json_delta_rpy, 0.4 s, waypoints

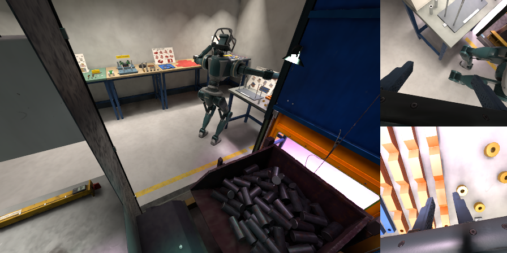R 341 -637 825, 0 -2 -100, -97 26 0, 35. L 330 214 1084, 13 -51 -85, -97 -24 0, 110. Base. Camera -1520 -999 1548, 58 56 -60, 69 -72 0

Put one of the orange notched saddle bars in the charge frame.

{"right": {"position": {"x": 1.0, "y": -18.6, "z": -24.2}, "rotation": {"roll": 0.3, "pitch": 0.2, "yaw": -5.0}}, "left": {"position": {"x": 0.2, "y": 0.0, "z": 0.0}}, "base": {"forward": -0.3, "left": -0.1, "turn_left": 0.0}}
